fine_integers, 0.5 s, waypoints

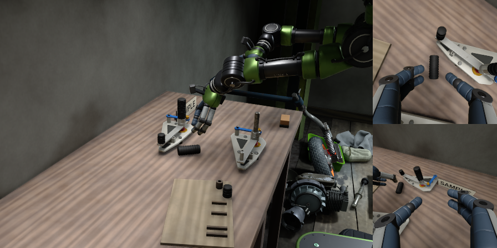R 578 -134 211, 75 33 -57, 40 -91 0, 49, tips 0 -34 145, 12 33 146, -12 33 146. L 642 144 105, 40 16 -90, 40 -92 2, 41, tips 0 30 145, 12 -29 147, -12 -29 147. Base. Camera 396 1188 596, 24 -88 -41, -97 -26 0
57784,-13426,21119,-25729,-5430,-13387,4932,0,-3377,14505,1151,3252,14646,-1152,3278,14634,64178,14434,10534,-29292,-6163,-6748,4144,0,2984,14523,1152,-2881,14673,-1151,-2859,14656,0,0,0

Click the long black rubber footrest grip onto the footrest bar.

57698,-13426,21189,-25721,-5430,-13389,4979,0,-3434,14496,1152,3284,14651,-1151,3309,14620,65284,14939,10134,-28902,-6940,-6349,4180,0,3064,14440,1152,-2936,14674,-1152,-2891,14663,-15,27,0
